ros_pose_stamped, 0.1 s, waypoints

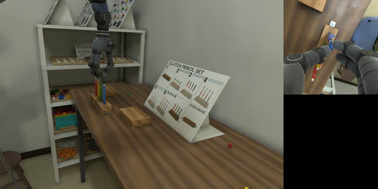R 617 -27 201, -3 -3 -100, -99 -16 4, 6, tips 0 -12 177, 15 13 178, -15 22 178. Base. Camera 178 -846 412, 62 72 -32, 77 -64 5
pose: {position: {x: 0.6171, y: -0.0273, z: 0.2012}, orientation: {x: 0.763, y: -0.646, z: -0.003, w: 0.022}}
gripper: {position: 0.0063}
thumb: {thumb_x: 0.0000, thumb_y: -0.0116, thumb_z: 0.1773}
index: {index_x: 0.0152, index_y: 0.0125, index_z: 0.1778}
middle: {middle_x: -0.0152, middle_y: 0.0220, middle_z: 0.1781}
base: {forward: 0.0000, left: 0.0000, turn_left: 0.000}

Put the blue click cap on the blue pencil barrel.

pose: {position: {x: 0.6171, y: -0.0273, z: 0.1972}, orientation: {x: 0.763, y: -0.646, z: -0.005, w: 0.025}}
gripper: {position: 0.0000}
thumb: {thumb_x: 0.0000, thumb_y: -0.0083, thumb_z: 0.1761}
index: {index_x: 0.0152, index_y: 0.0071, index_z: 0.1760}
middle: {middle_x: -0.0152, middle_y: 0.0225, middle_z: 0.1781}
base: {forward: -0.0002, left: 0.0002, turn_left: 0.000}
